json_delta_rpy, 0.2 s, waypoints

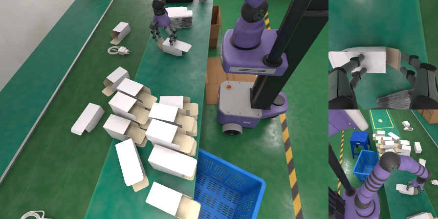R 490 64 815, -6 2 -100, 93 -35 -6, 84, tips 18 -50 147, 18 50 147, -18 50 147, -18 -50 147. Camera 252 905 1453, 20 -51 -84, -97 -19 -12

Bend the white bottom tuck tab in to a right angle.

{"arm": {"position": {"x": 0.1, "y": 0.1, "z": -3.3}, "thumb": {"thumb_x": 0.0, "thumb_y": -0.1, "thumb_z": 0.5}, "index": {"index_x": 0.0, "index_y": -0.5, "index_z": -0.1}, "middle": {"middle_x": 0.0, "middle_y": -0.5, "middle_z": -0.1}, "ring": {"ring_x": 0.0, "ring_y": 0.4, "ring_z": -0.1}}}
